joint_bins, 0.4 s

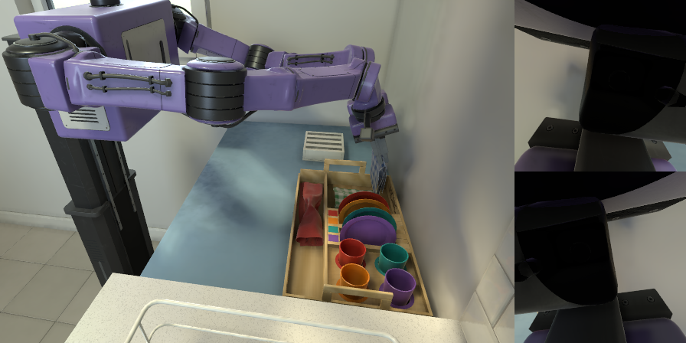R joints 88 7 82 56 -80 -72 -18, 680 6 1007, 38 13 -91, 92 -1 38, 3. L joints 63 18 124 69 -103 -94 -24, 681 88 1007, 38 -14 -91, -92 0 -39, 3. Torso joints 843. Base. Camera 512 -716 1405, -16 83 -54, 98 18 -2

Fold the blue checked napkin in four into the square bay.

125 117 127 106 123 139 115 5 132 121 125 110 119 146 114 6 127 128 128 128
